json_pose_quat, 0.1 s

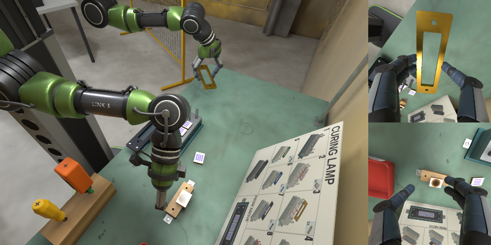R 463 -277 129, 0 1 -100, 1 100 1, 59, tips 0 -39 146, 12 37 147, -12 37 147. L 497 222 163, -2 -1 -100, 93 36 -2, 44, tips 0 31 145, 12 -31 147, -12 -31 147. Base. Camera 543 -471 622, -13 66 -74, 98 20 1
{"right": {"position": [0.463, -0.277, 0.129], "rotation": [0.000, 0.007, 1.000, 0.007], "gripper": 0.059, "thumb": [0.000, -0.039, 0.146], "index": [0.012, 0.037, 0.147], "middle": [-0.012, 0.037, 0.147]}, "left": {"position": [0.497, 0.222, 0.163], "rotation": [0.006, -0.566, -0.825, 0.009], "gripper": 0.044, "thumb": [0.000, 0.031, 0.145], "index": [0.012, -0.031, 0.147], "middle": [-0.012, -0.031, 0.147]}, "base": [0.000, 0.000, 0.000]}

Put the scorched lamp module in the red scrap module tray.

{"right": {"position": [0.472, -0.273, 0.119], "rotation": [0.000, 0.046, 0.999, 0.007], "middle": [-0.012, 0.038, 0.147]}, "left": {"position": [0.498, 0.222, 0.163], "gripper": 0.030, "thumb": [0.000, 0.014, 0.140], "index": [0.012, -0.017, 0.144], "middle": [-0.012, -0.016, 0.144]}}
